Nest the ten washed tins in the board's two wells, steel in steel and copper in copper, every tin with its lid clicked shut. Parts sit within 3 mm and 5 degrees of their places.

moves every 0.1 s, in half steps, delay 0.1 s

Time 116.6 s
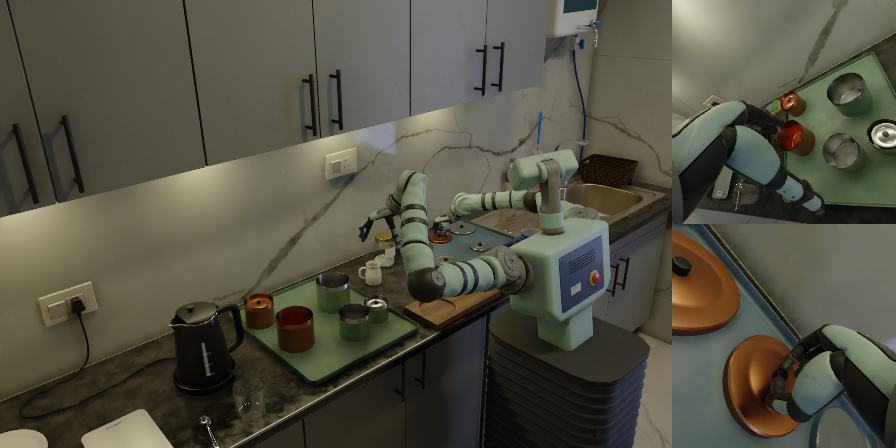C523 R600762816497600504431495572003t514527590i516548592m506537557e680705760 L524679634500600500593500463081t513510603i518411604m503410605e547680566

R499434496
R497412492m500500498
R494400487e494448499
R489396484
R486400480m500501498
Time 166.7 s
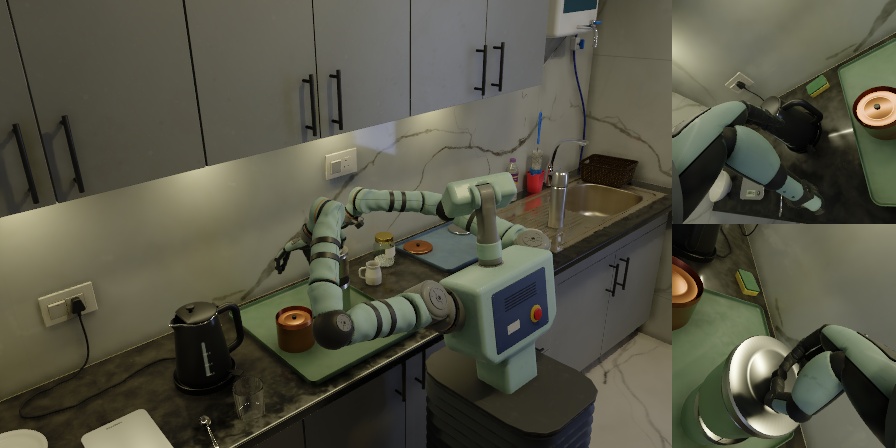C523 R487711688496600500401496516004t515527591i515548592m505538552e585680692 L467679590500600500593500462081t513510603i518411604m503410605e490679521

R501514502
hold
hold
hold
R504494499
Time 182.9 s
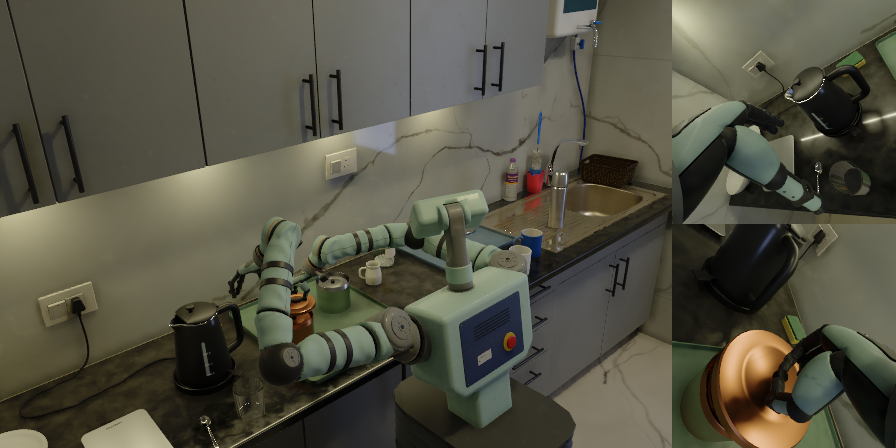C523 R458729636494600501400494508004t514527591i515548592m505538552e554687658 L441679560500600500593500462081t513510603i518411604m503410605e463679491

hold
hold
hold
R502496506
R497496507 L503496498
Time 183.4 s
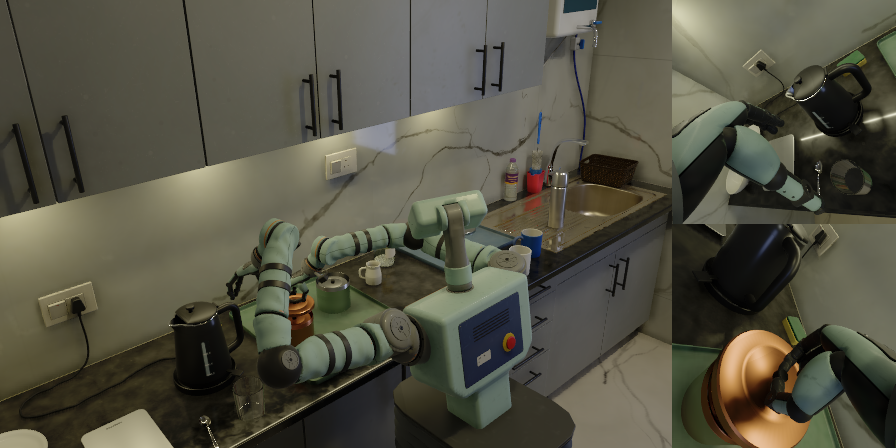C523 R457729635495600501400494508004t514527591i515548592m505538552e553687658 L440679559500600500593500462081t513510603i518411604m503410605e463679491

R500498503
hold
hold
R503496500498500501500
hold
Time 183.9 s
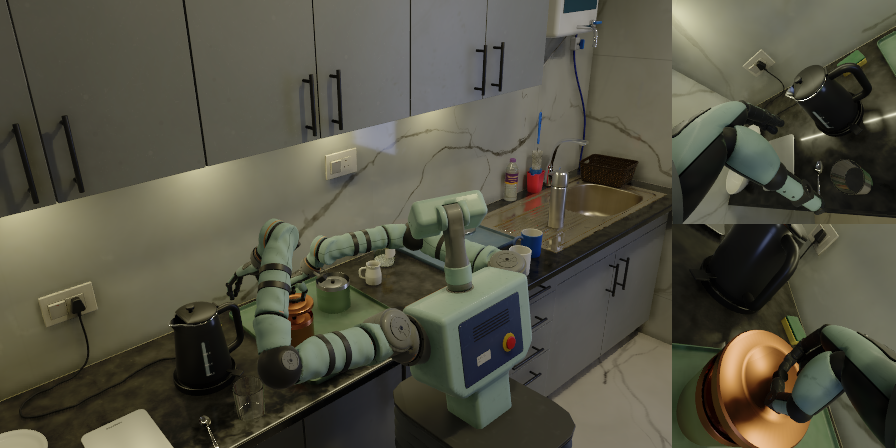C523 R456730636495600501400494508004t514527591i515548592m505538552e553688657 L440679559500600500593500462081t513510603i518411604m503410605e463680490

R504498499
R503508498
R502518496
R500524497
R500526497500500500500
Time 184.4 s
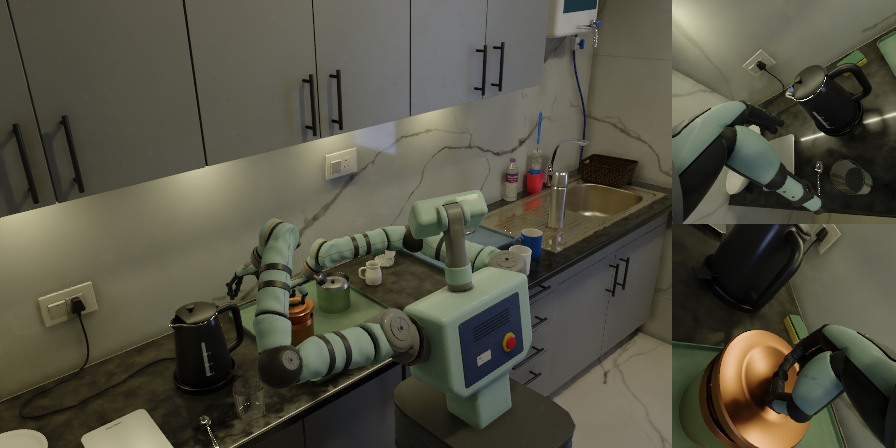C523 R456732636494600500400494508004t514527591i515548592m505538552e553689657 L440679559500600500593500462081t513510603i518411604m503410605e463680490

R503520498
R504512499
R504510499
R504510499
R503510500
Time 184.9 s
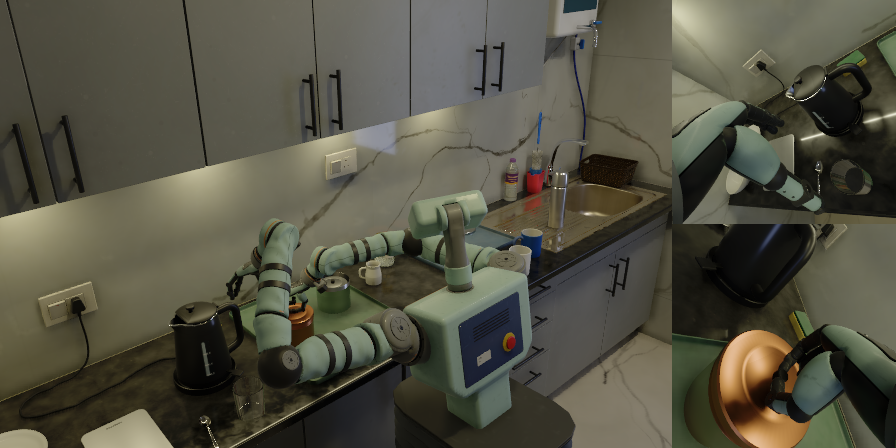C523 R456739636495600500400495508004t514527591i515548592m505538552e552693657 L440679559500600500593500462081t513510603i518411604m503410605e463680490

R502510499
R504512499
R504516499
hold
hold
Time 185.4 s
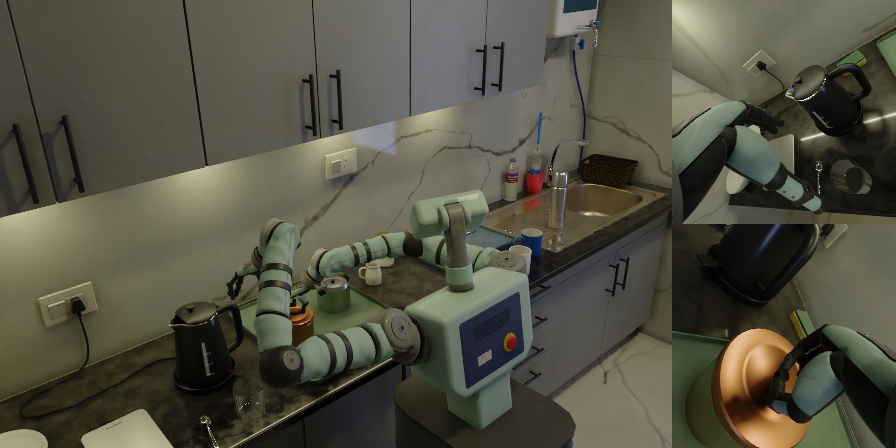C523 R456740636494600500400494508004t514527590i516548591m505538552e552694657 L440679559500600500593500462081t513510603i518411604m503410605e463680490

hold
R502504499
R502496499
R504492499
R504486499
R508476497
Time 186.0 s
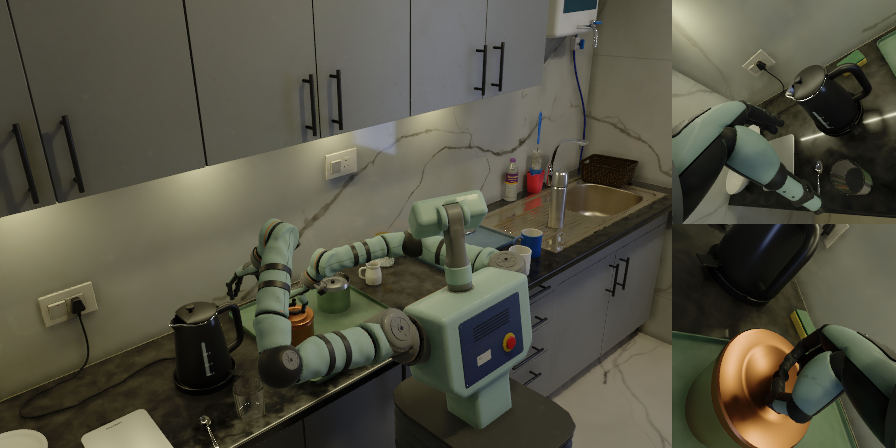C523 R456740636495600500400495508004t514527591i516548591m505538552e552694657 L440679559500600500593500462081t513510603i518411604m503410605e463680491

R515464490
R531458478500496500500
R547456469500492500500
R562456456500490500500
R575462447499490498500e534462525
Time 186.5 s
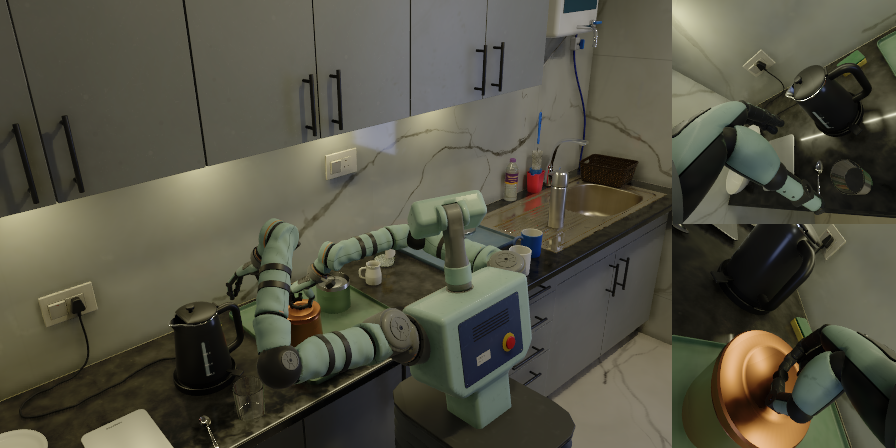C523 R463732630494600500400494504004t514527591i515547592m505538552e556689661 L440679559500600500593500462081t513510603i518411604m503410605e463680490

R582472443499490498500e532466521
R580478444499490498500e530472518
R570482451499490498500e524476513
R556484458499490498500
R541486469
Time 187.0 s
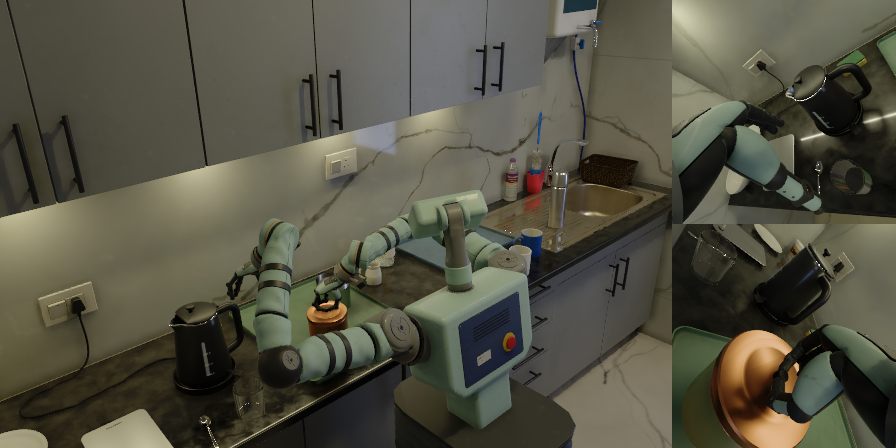C523 R483727616494600500400494495004t514527591i515547592m505538552e565680667 L440679559500600500593500462081t513510603i518411604m503410605e463680490

R529488479500496497500
R518490490
hold
hold
hold
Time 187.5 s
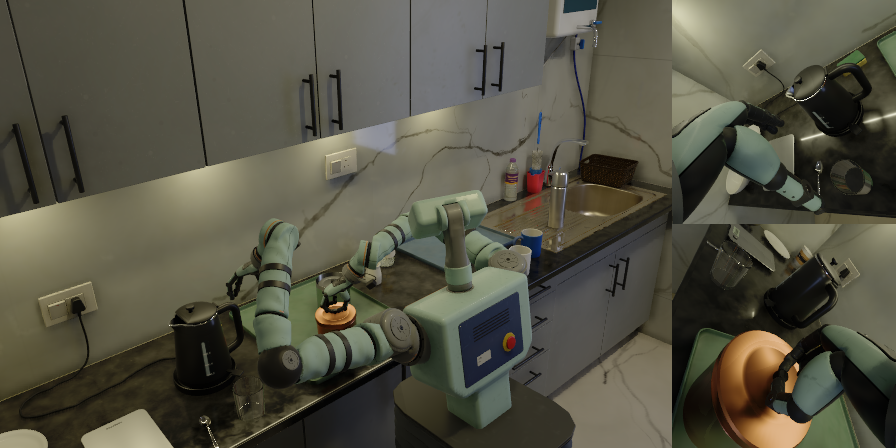C523 R488726613495600500400495492004t514527591i515547592m505538552e567677668 L440679559500600500593500462081t513510603i518411604m503410605e463680490

hold
hold
R503494498
R502494496
hold
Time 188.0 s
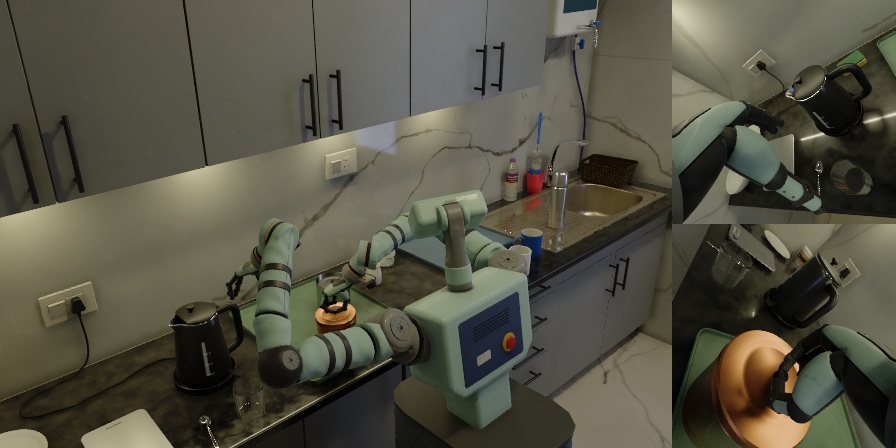C523 R488726613495600500400495492004t514527591i515547592m505538552e567678667 L440679559500600500593500462081t513510603i518411604m503410605e463680490

hold
hold
B500499500
B500493500
B501485500
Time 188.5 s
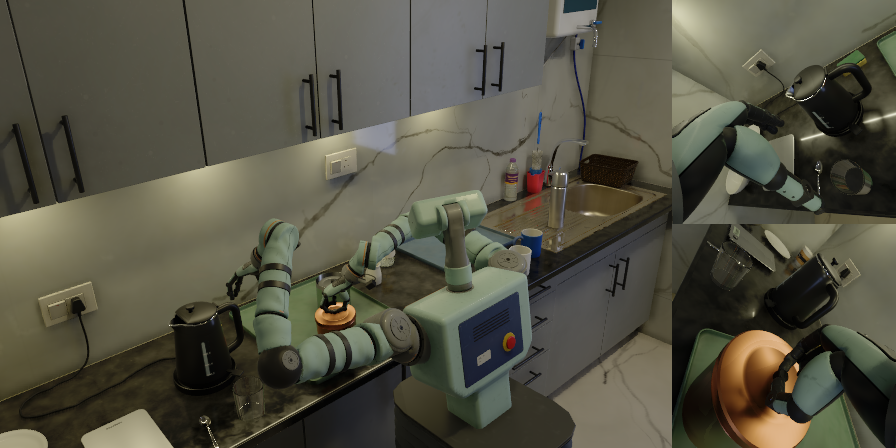C523 R488726612495600500400495492004t514527591i515547592m505538552e566678667 L440679559500600500593500462081t513510603i518411604m503410605e464680491

B501478500
B501471500
B502463500
B503457500
B503452500
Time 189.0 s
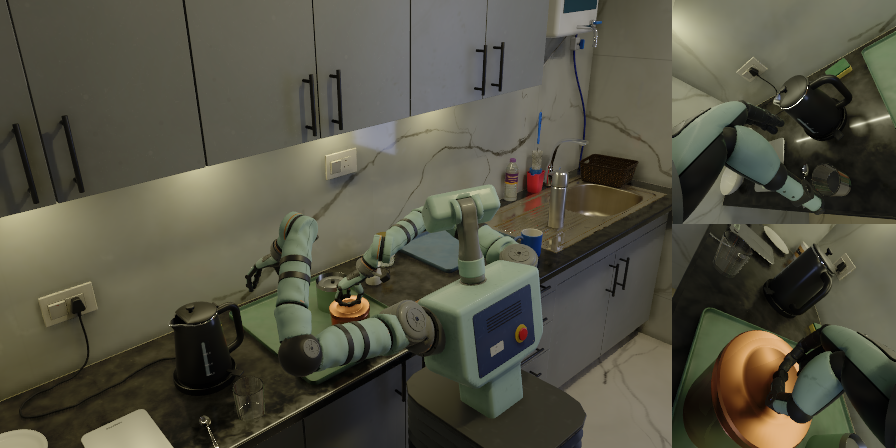C523 R500726623495600500400495492004t514527591i515547592m505538552e577678677 L452679569500600500593500462081t513510603i518411604m503410605e474679500

B503446500
B503441500
Rt504519488 B503438500
B503435500
B503432499
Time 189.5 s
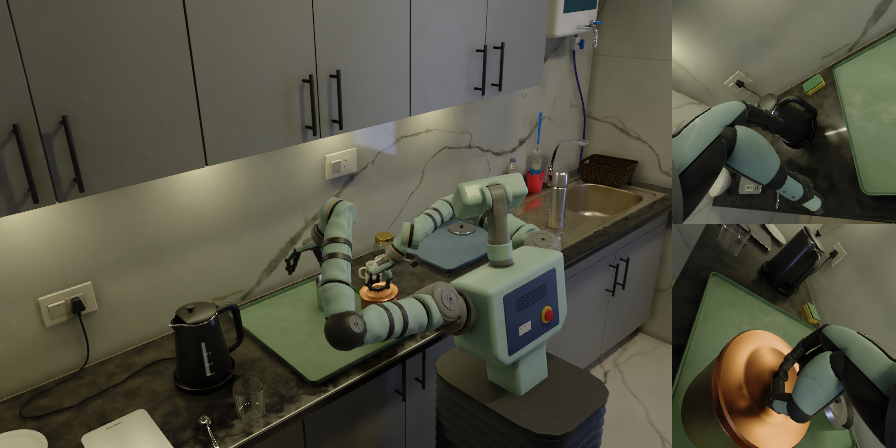C523 R522726642495600500400495492004t514527591i515547592m505538552e600678697 L474679588500600500593500462081t513510603i518411604m503410605e497679520

B503431499
B504430500
R504492499 B504431500
B504432500
B503434500
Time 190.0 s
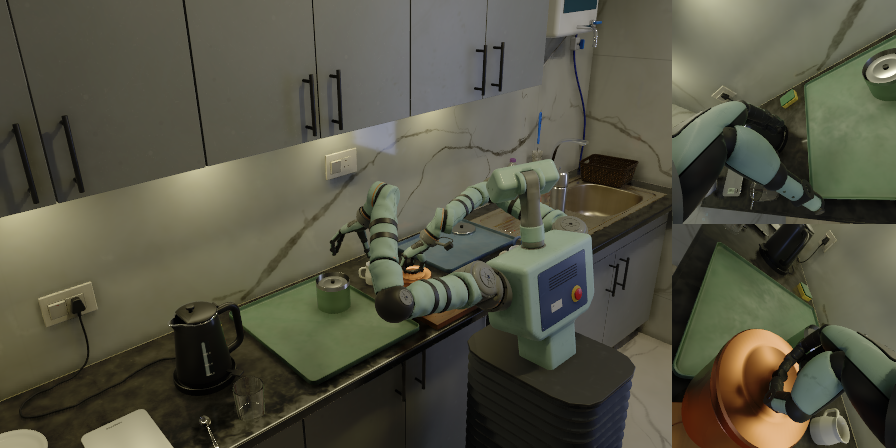C523 R554726670495600500400495492004t516526591i515547592m505538552e629678722 L506679616500600500593500462081t513510603i518411604m503410605e526680545

B503437500
B503440500
B503444500
B503450500
B502456500
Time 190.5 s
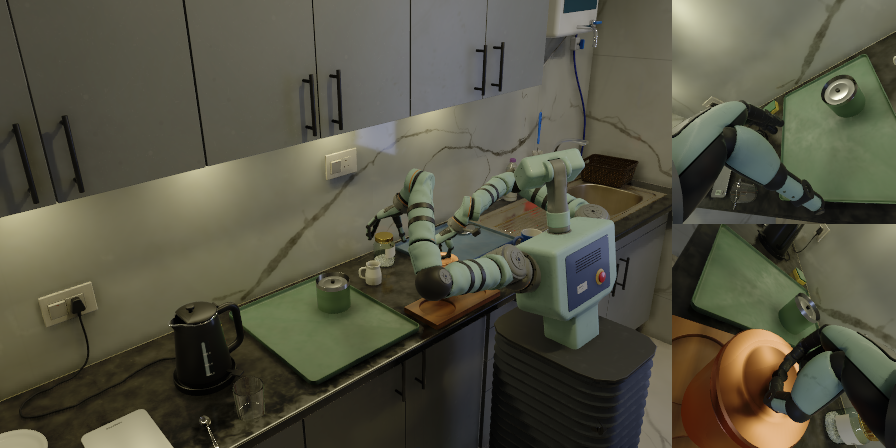C523 R579726692495600500400495492004t516526591i515547592m505538552e655677744 L531679638500600500593500462081t513510603i518411604m503410605e552680567

B502462500
B502468500
B501476500
B501484500
B500491500
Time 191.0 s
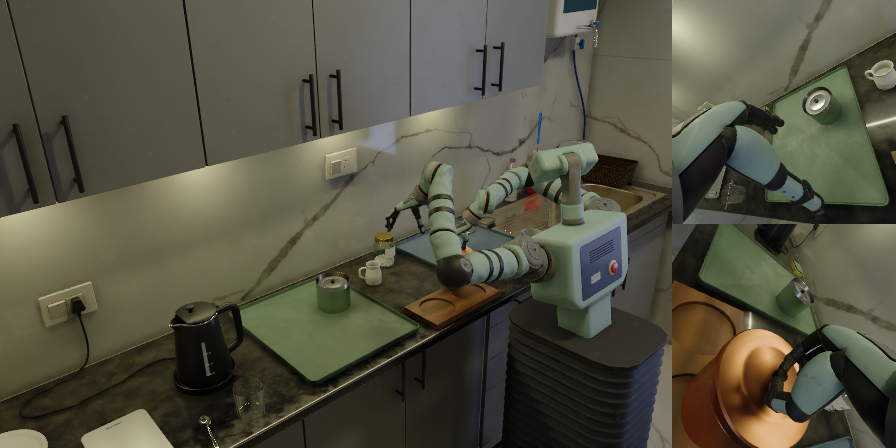C523 R593726704495600499400495492004t516526591i515547592m505538552e670677757 L545679650500600500593500462081t513510603i518411604m503410605e567680580

hold
hold
hold
hold
hold
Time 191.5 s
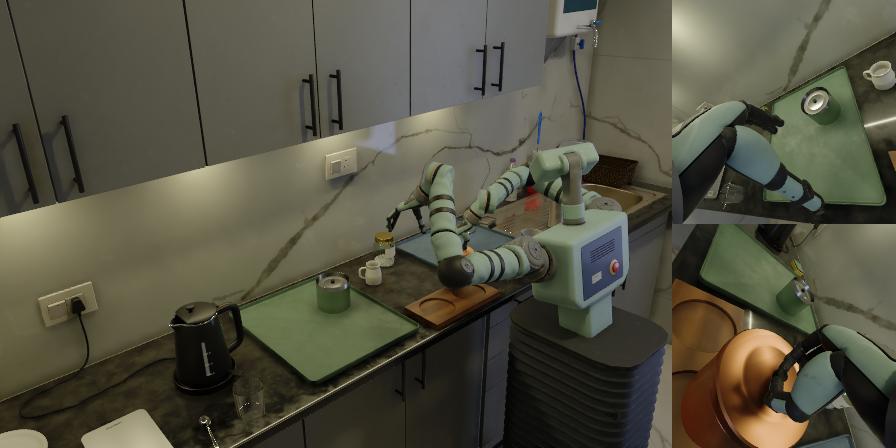C523 R593726704495600500400495492004t516526591i515547592m505538552e672677759 L545679650500600500593500462081t513510603i518411604m503410605e569680582

hold
hold
hold
hold
R511494495
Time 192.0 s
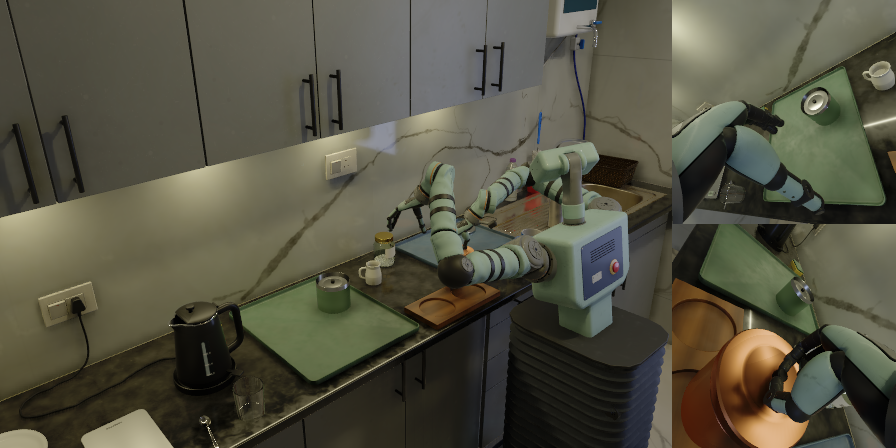C523 R594726704495600500400495492004t516526591i515547592m505538552e672677759 L546679650500600500593500462081t513510603i518411604m503410605e569680582

R519496489
R526500482500498500500
R532504475500494500500t501519488i504483488
R534508471500494500500
R533512474500494500500
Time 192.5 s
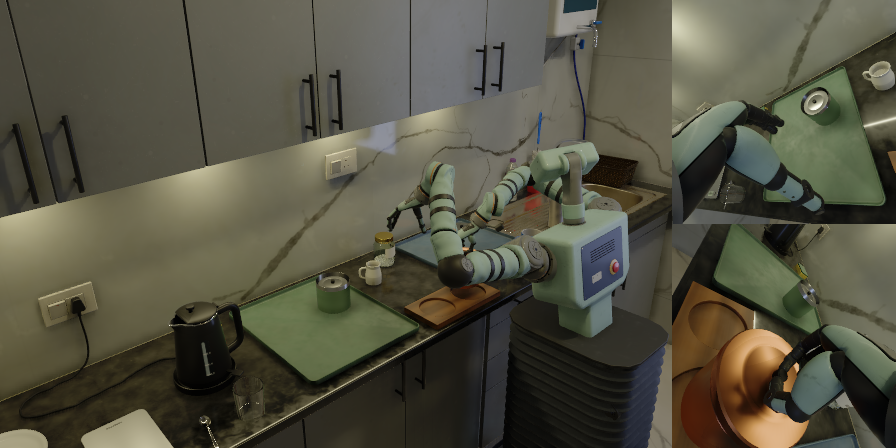C523 R599728699495600500401495489004t516526591i515547592m505538552e673677759 L546679650500600500593500462081t513510603i518411604m503410605e569680582

R525512483
R515510490500498500500
hold
R506496498
hold
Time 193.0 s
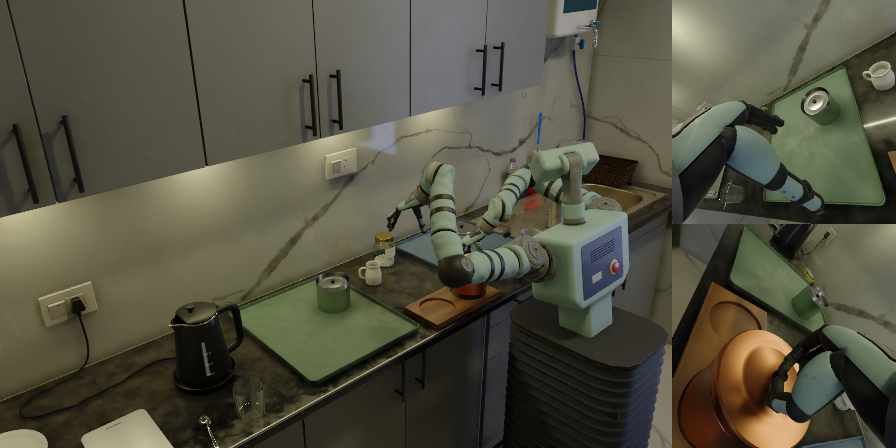C523 R603732696495600500401495487004t515526591i515547592m505538552e672679759 L546679650500600500593500462081t513510603i518411604m503410605e569680582

hold
hold
hold
hold
R503494500
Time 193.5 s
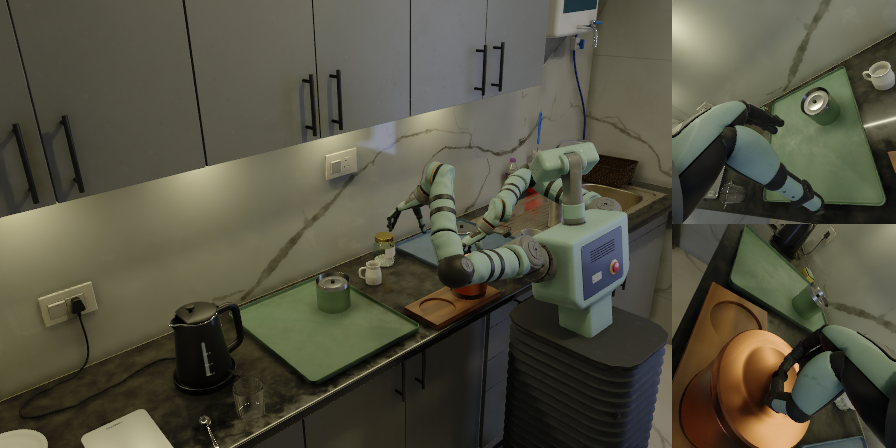C523 R603732696495600500401495487004t515526591i515547592m505538552e672679759 L546679650500600500593500462081t513510603i518411604m503410605e569680582

hold
hold
hold
hold
R504500499500500503500
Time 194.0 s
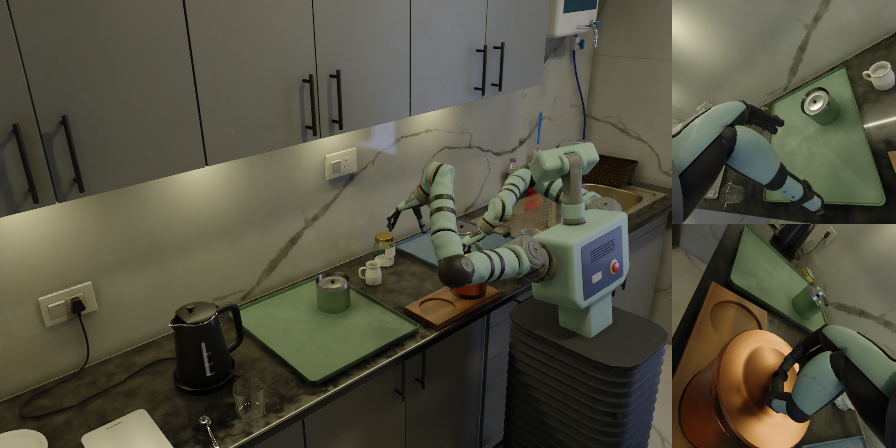C523 R603732696495600500401495487004t515526591i515547592m505538552e673679760 L546679650500600500593500462081t513510603i518411604m503410605e569680582

R506506501499500506500
R504512502499500506500
R503514500499500506500
R503512498
R503508498
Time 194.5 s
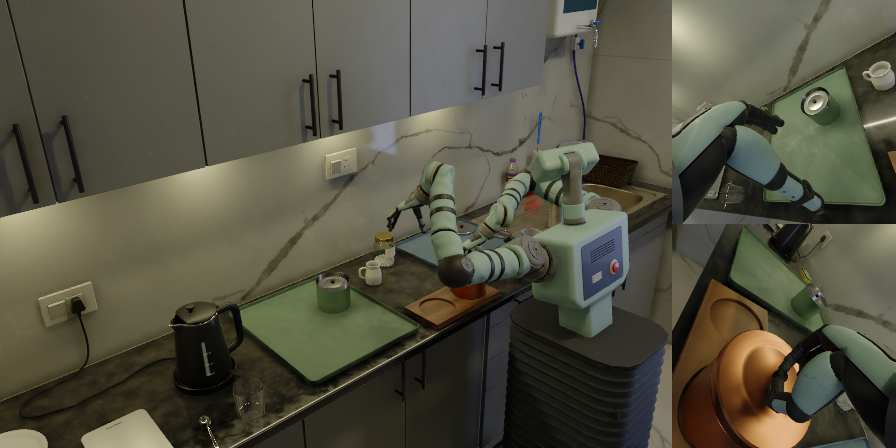C523 R603736697490600499401490487004t515527591i515547592m505538552e673683761 L546679651500600500593500462081t513510603i518411604m503410605e569680582

R504504499
R504502499
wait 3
R504500499t500510494i502490494
R504498499t500501500i500499500
Rt500499500i500501500
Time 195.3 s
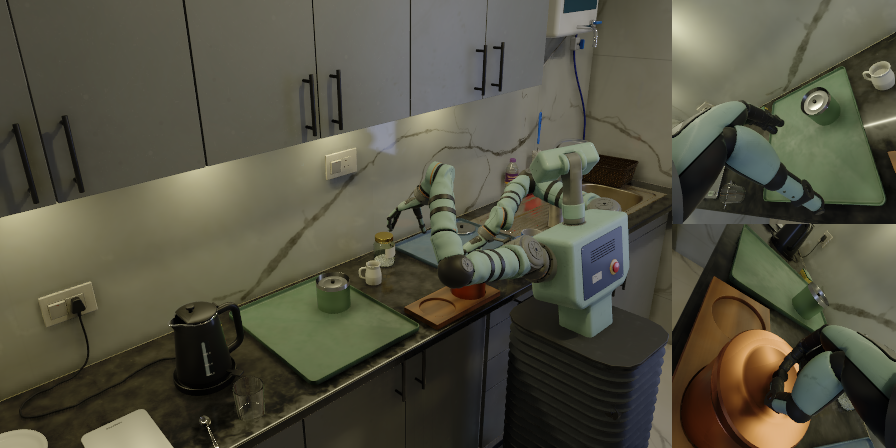C523 R603738696490600499401490487004t515526591i515548593m505538552e672685761 L546679650500600500593500462081t513510603i518411604m503410605e569680582

Rt500498500i500502500
R503496500t500497500i500502500
R503494500t500497500i500502500
R502488499t500493500i499510499m500499504
R502482499t499494500i499510499m500498506
R504476499t499497500m500499507
R504470499m500500505
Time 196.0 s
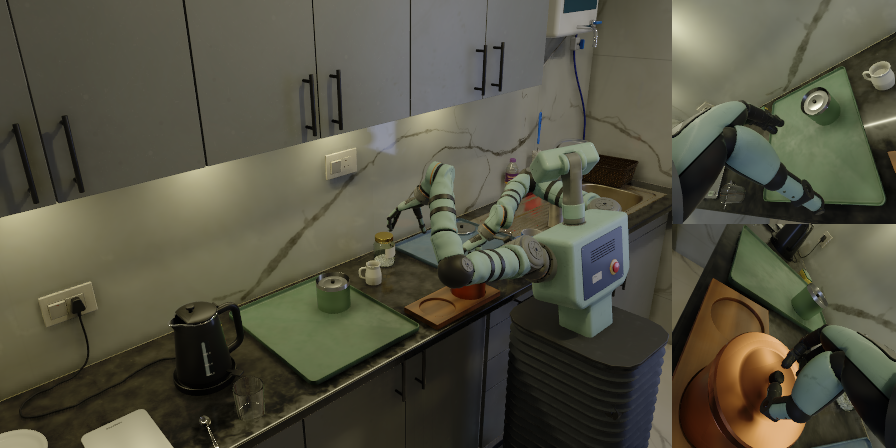C523 R603736697490600499401490487015t515519591i514557592m505537556e673684761 L546679650500600500593500462081t513510603i518411604m503410605e569680582

R502466499m500500504
R502466499
R503476500m500500502
hold
hold
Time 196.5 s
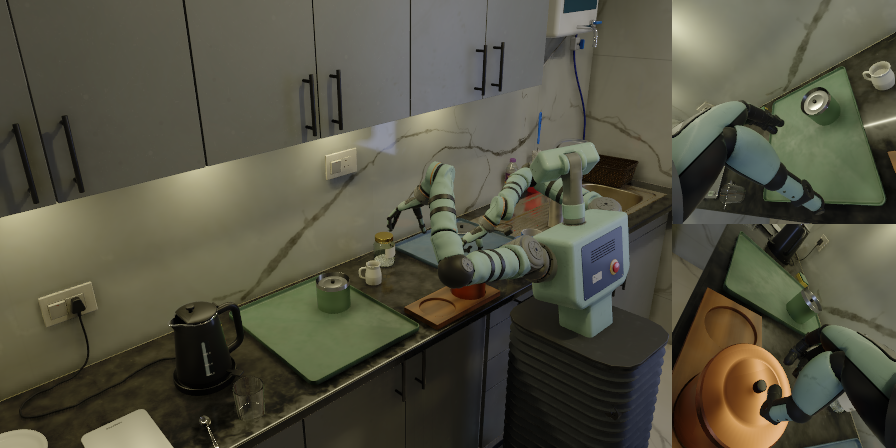C523 R603729696490600499401490487017t514519591i514560592m505536562e674678760 L546679650500600500593500462081t513510603i518411604m503410605e569680582

hold
R506498515
R510500535500502500500
R515502560500510500500
R520504584500516500500
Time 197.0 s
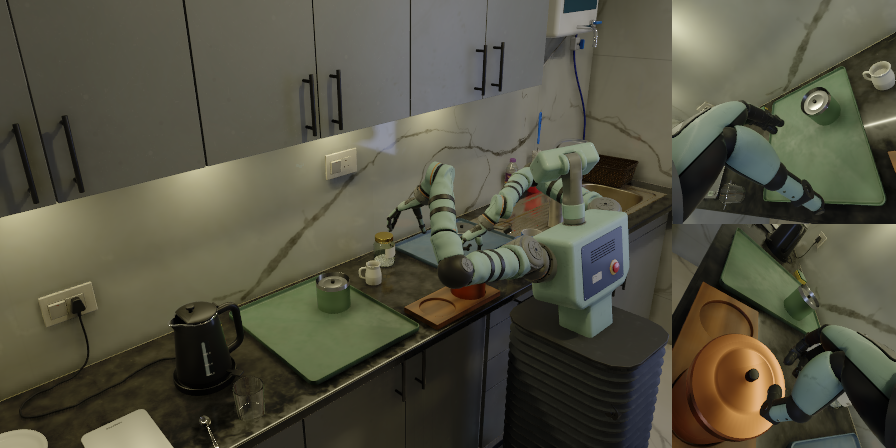C523 R604729702491600499401490489017t514519591i514560592m505537562e677679763 L546679650500600500593500462081t513510603i518411604m503410605e569680582

R522506597500520500500
R521506603502522499500
R521506603500522497500
R521504603499522498500
R522504604500522500500
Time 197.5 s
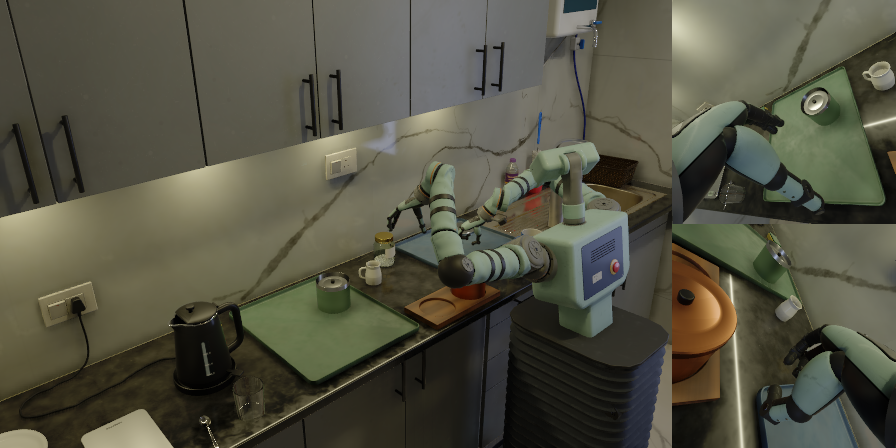C523 R609732730491600500401491508017t514519591i514560592m505537562e694682771 L546679650500600500593500462081t513510603i518411604m503410605e569680582

R522506604502522499500
R521506603502524499500
R521504603502524499500
R522504604502522499500
R521506603500522500500
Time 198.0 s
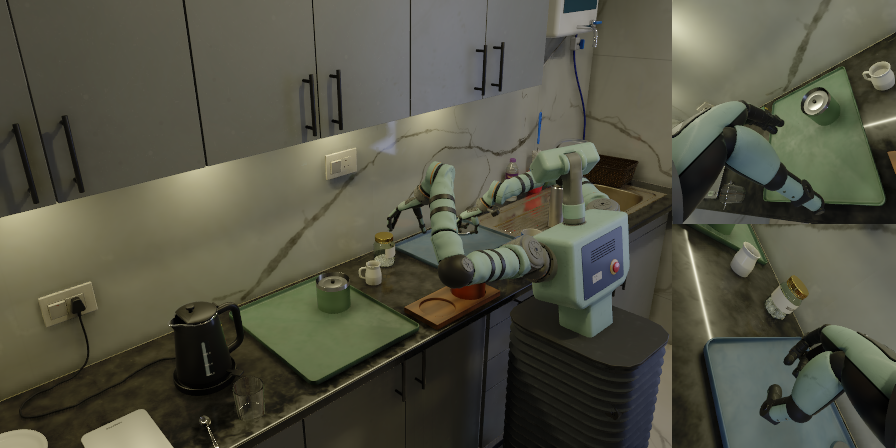C523 R614734759492600502405492530017t514519591i514560592m505537562e709685775 L546679650500600500593500462081t513510603i518411604m503410605e569680582

R521506603500522500500
R522504604502522499500
R521504603502522499500
R521506603500522500500
R522506604502522499500
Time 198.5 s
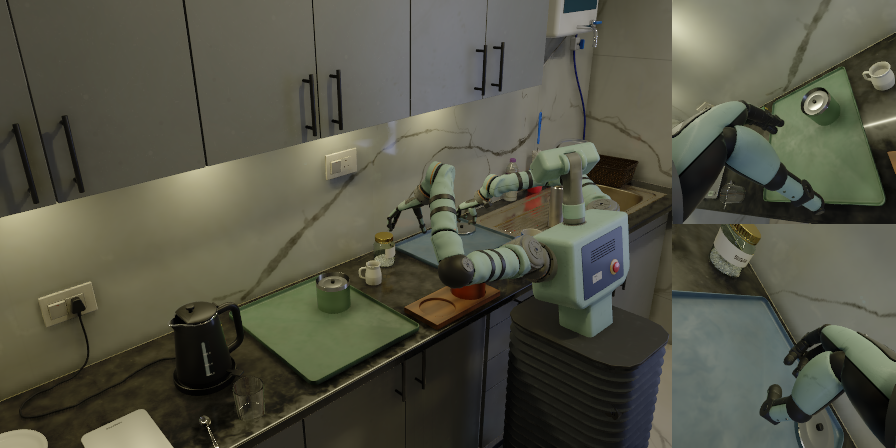C523 R619736789494600502413493549017t514519591i514560592m505537562e716687776 L546679650500600500593500462081t513510603i518411604m503410605e569680582

R521504603502522499500
R521504603503522500500e484506501
R521506603503522500500
R520512601502522499500
R518522595500524500500
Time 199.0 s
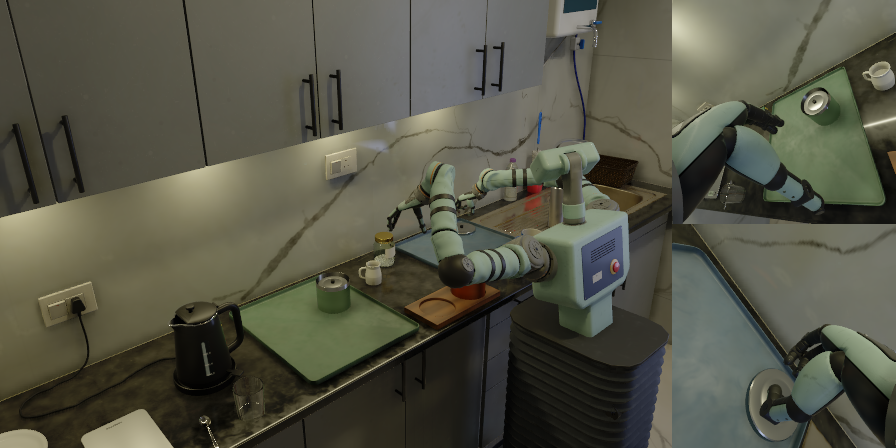C523 R624739818495600503425494566017t514519591i514560592m505537562e715690776 L546679650500600500593500462081t513510603i518411604m503410605e569680582

R514540583502522499500
R512554565503520500500
R508552539503516500500
R503540515503510500500
R501520502
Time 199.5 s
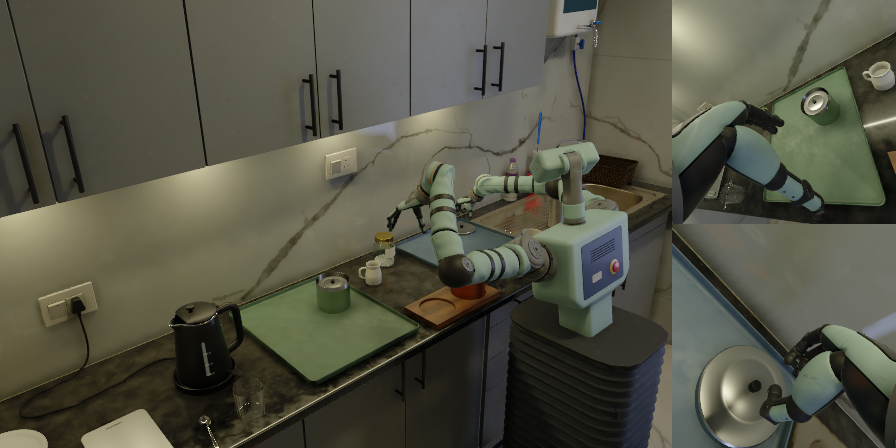C523 R627750836497600503437495578017t514519591i514560592m505537562e706698776 L546679651500600500593500462081t513510603i518411604m503410605e569680582

hold
hold
hold
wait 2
R500498497
hold
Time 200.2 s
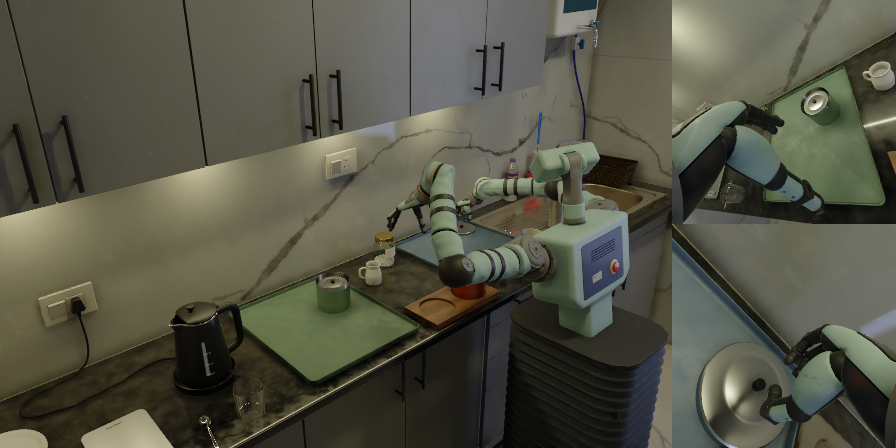C523 R627753836496600504439494579017t514519591i514560592m505537562e705700776 L546679651500600500593500462081t513510603i518411604m503410605e569680582

hold
hold
R502508496t500505500i500495500
R504520495
R505528497i500495500
R503530498i501495500
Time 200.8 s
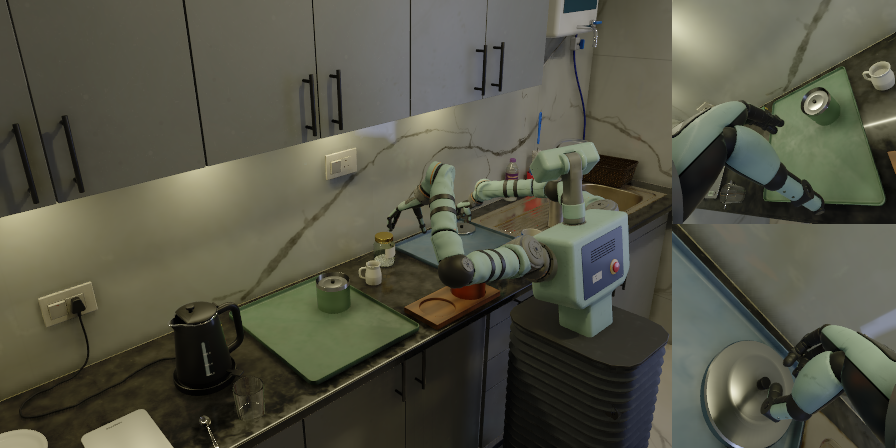C523 R627756836496600505439494579013t514522591i514557592m505537562e705701776 L546679650500600500593500462081t513510603i518411604m503410605e569680582

R503524498i501495500
R503516498t501502500i501495500
R503508498t501503500i501495500
Ri500499500
R502500499t500503499
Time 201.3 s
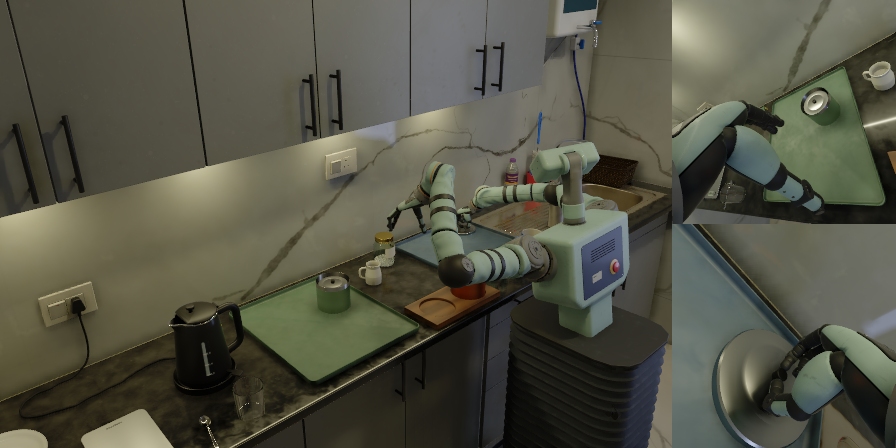C523 R627762836496600504439494579006t515525591i515550592m505537562e705705776 L546679651500600500593500462081t513510603i518411604m503410605e569680582

Rt500502498i500496498
Rt501509495i502489494m500500498
Rt502515491i504483489m500500497
Rt502517491i504483489
Rm500500497
R503494498t501512494i502487493m500500497
